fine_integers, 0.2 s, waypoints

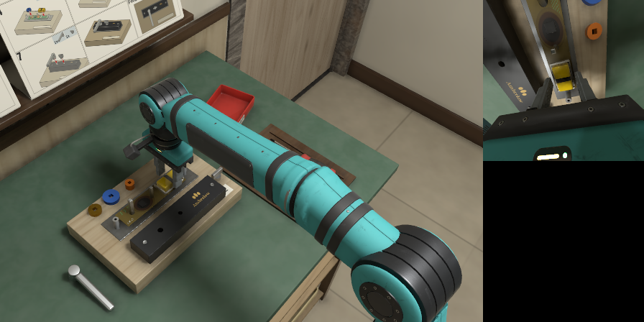R 826 -42 83, 0 0 -100, 100 6 0, 44. Base. Camera 250 427 992, 41 -52 -75, -72 -69 8
82634,-4151,8337,-21503,-22861,24,4367,0,0,0

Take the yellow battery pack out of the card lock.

82632,-4152,7796,-21379,-23004,52,4367,4,-4,1
